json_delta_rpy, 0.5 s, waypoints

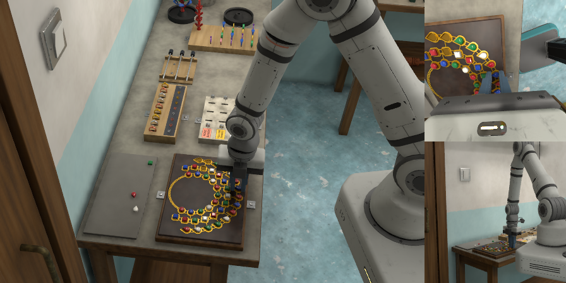R 374 -211 43, 0 0 -100, -96 27 0, 16. Base. Camera 597 565 995, -14 -70 -70, -99 16 3

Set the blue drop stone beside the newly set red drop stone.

{"arm": {"position": {"x": 0.5, "y": -0.1, "z": 3.7}, "rotation": {"roll": 0.0, "pitch": -0.1, "yaw": -0.1}, "grip": 0.28}, "base": {"forward": 0.1, "left": 0.0, "turn_left": 0.0}}
